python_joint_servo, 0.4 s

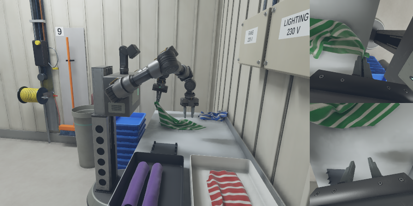R joints 123 15 -120 101 -64 28 68, 523 -137 150, 0 0 -100, 96 26 0, 39. L joints 129 10 -95 132 -57 37 130, 295 54 200, -16 0 -99, -99 1 16, 3. Torso joints 626. Base. Camera 468 -1401 558, -13 96 -25, 99 14 1
right.servo_j([2.152, 0.263, -2.093, 1.763, -1.115, 0.483, 1.195])
right.gripper.move(0.039)
left.servo_j([2.253, 0.176, -1.665, 2.299, -0.998, 0.638, 2.262])
left.gripper.move(0.003)
torso.move(0.626)
base.move(0.000, 0.000, 0.000)

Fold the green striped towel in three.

right.servo_j([2.136, 0.201, -2.103, 1.697, -1.099, 0.499, 1.083])
left.servo_j([2.244, 0.153, -1.626, 2.278, -0.954, 0.708, 2.321])
left.gripper.move(0.000)
